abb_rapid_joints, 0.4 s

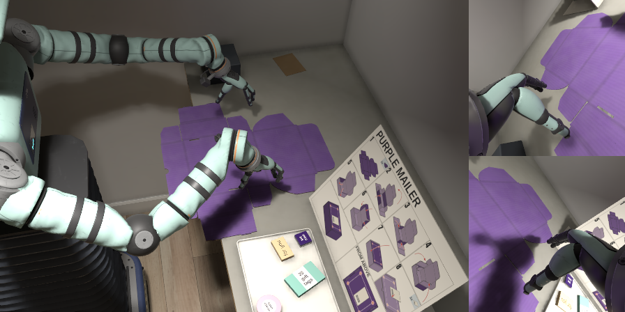R joints 56 22 -26 75 60 -98 54, 620 -125 943, -10 -1 -100, 98 18 -10, 81, tips 13 -11 103, 18 89 104, 3 90 105. L joints 55 35 -31 78 68 -92 51, 619 191 942, -10 2 -99, -98 17 10, 81, tips 13 11 103, 17 -89 104, 3 -89 105. Torso joints 283. Base. Camera 392 -895 1956, 13 65 -75, 98 -21 0
T_ROB_R: MoveAbsJ [55.9,22.4,-25.8,75.2,59.9,-98.0,53.6], vmax, fine, tool0;
T_ROB_R: g_MoveTo 80.6;
T_ROB_R: Set_thumb [12.8,-10.7,103.2];
T_ROB_R: Set_index [17.8,89.3,104.1];
T_ROB_R: Set_middle [3.3,90.1,105.4];
T_ROB_L: MoveAbsJ [54.8,34.5,-30.6,78.0,68.1,-92.4,51.4], vmax, fine, tool0;
T_ROB_L: g_MoveTo 80.6;
T_ROB_L: Set_thumb [12.7,10.6,103.2];
T_ROB_L: Set_index [17.4,-88.9,104.3];
T_ROB_L: Set_middle [3.1,-89.5,104.8];
Set_torso [283.3];
Set_base [0.0,0.0,0.0];

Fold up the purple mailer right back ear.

T_ROB_R: MoveAbsJ [54.8,22.2,-20.2,71.3,63.9,-94.4,57.6], vmax, fine, tool0;
T_ROB_R: Set_thumb [12.6,-10.3,103.3];
T_ROB_R: Set_index [17.8,89.0,104.3];
T_ROB_R: Set_middle [3.2,89.9,105.4];
T_ROB_L: MoveAbsJ [48.8,33.0,-33.6,92.3,65.6,-91.7,53.0], vmax, fine, tool0;
T_ROB_L: Set_thumb [12.7,10.3,103.3];
T_ROB_L: Set_index [17.4,-88.8,104.4];
T_ROB_L: Set_middle [3.1,-89.3,104.9];
Set_base [-0.1,0.0,0.0];
